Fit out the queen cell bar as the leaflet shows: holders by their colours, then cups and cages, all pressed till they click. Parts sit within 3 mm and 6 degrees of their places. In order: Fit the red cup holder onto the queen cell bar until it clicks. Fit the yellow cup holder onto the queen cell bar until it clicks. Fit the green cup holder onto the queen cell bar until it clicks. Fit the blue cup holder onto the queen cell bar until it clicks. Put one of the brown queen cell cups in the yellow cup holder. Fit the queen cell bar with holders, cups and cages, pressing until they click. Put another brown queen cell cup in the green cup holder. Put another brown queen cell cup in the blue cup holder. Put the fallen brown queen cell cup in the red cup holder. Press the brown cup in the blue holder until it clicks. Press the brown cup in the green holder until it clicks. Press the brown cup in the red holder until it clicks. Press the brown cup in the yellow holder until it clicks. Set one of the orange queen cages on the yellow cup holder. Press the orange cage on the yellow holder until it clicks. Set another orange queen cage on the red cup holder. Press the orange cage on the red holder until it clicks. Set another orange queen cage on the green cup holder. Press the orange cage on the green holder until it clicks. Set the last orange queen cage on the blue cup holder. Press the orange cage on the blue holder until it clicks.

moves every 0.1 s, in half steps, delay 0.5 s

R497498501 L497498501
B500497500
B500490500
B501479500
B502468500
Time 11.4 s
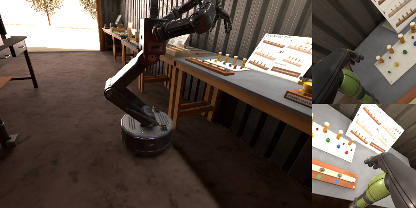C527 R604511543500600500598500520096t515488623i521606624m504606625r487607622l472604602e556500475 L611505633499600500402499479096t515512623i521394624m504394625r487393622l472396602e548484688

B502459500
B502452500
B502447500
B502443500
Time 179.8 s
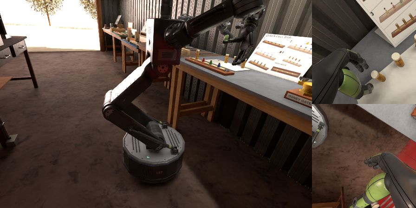C527 R594532457418547467555581480096t515488623i521606624m504606625r487607622l472604602e577483415 L656544617504600501403504474036t515479624i524428625m507428625r490460565l479461559e557501634

hold
L498514499
L498530499
L497534501
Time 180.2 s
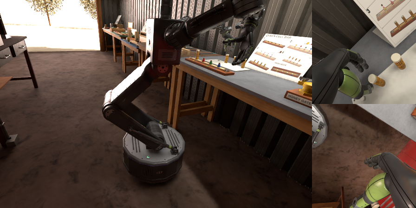C527 R593532458418547467555581480096t515488623i521606624m504606625r487607622l472604602e577483415 L660550618505600501403505477036t515479624i524428625m507428625r490460565l479461559e559504633

L497528501
L498520499
L498512499
hold
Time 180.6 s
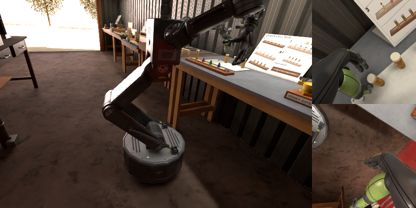C527 R593532457418547467555581480096t515488623i521606624m504606625r487607622l472604602e577483415 L660553618505600502403505477036t515479624i524428625m507428625r490460565l479461559e559504633

hold
Lt500494500i500506500m500506500
Lt500498500i500502500m500501500
Lt500494499i499503499m500502499r500500499l500500499
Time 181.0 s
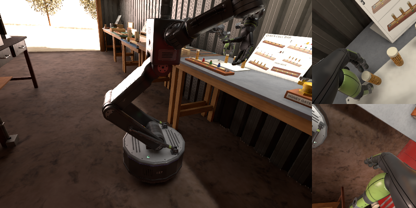C527 R593532458418547467555581480096t515488623i521606624m504606625r487607622l472604602e577483415 L660558618505600502403505477036t515479624i524428625m507428625r490460565l479461559e560507633

Lt500496500i500505500m500505500r500500501l500500501
Li500504500m500504500l500500501
Lt500497500i500503500m500504500
Lt500496500i500504500m500505500
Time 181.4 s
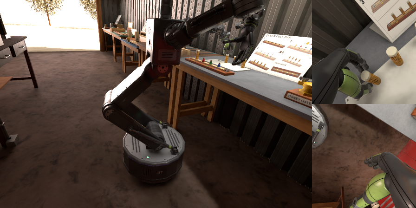C527 R593532457418547467555581480096t515488623i521606624m504606625r487607622l472604602e577483415 L660559618505600502403505477030t515476624i524431625m507431625r490460565l479461559e560508633

Lt500501500i500504500m499500500
Lt500499500i500499500m500501500
Lt500494498i499500499m500502498r500500498l501500498
L498496499t500494499i500499500m500502500r500500497
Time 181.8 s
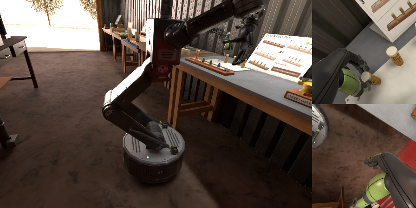C527 R593532457418547467555581480096t515488623i521606624m504606625r487607622l472604602e577483415 L660559618505600502403505477022t515472624i524435625m507434625r490460566l478461560e560508633

L498480499i500502500l501500497
L493460497m500503500r500500497
L467450486t500497499l500500498
L439452474m500503498r499499498
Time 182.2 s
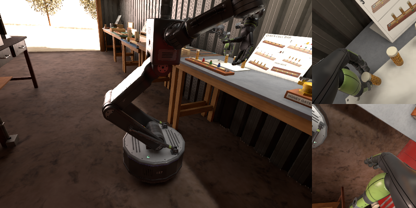C527 R593532457418547467555581480096t515488623i521606624m504606625r487607622l472604602e577483415 L660559618505600502403505477021t515472625i524436625m506435625r490460566l478461560e560508633

L419462465e449476532
L408472460t500495499r500499499l500499499e445480533
L403478458t500494499i500502499m500503499r500499498l500499498e446484529
L403480456e447492527
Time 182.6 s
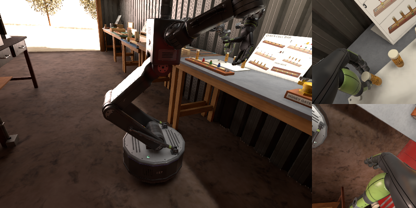C527 R593532458418547467555581480096t515488623i521606624m504606625r487607622l472604602e577483415 L659554617505600502403505477020t515471624i524436625m506435626r491460562l479461557e559506633

L405480457e451492523
L405482457e458492517
L403482456e459492515
L405482457e461494514
